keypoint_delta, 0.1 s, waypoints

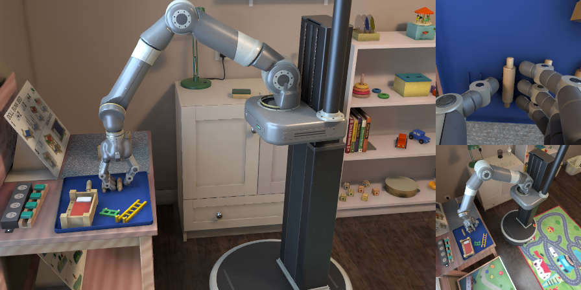R -351 908 1632, 1 100 0, -98 1 -19, 28, tips 0 -27 176, 30 24 178, 0 24 178, -30 24 178. Base. Camera 933, 0 42 91, 100 -1 0

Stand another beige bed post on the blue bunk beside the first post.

R500503500495500499507500502t500506500i500495500m500495500r500496500 B500500500
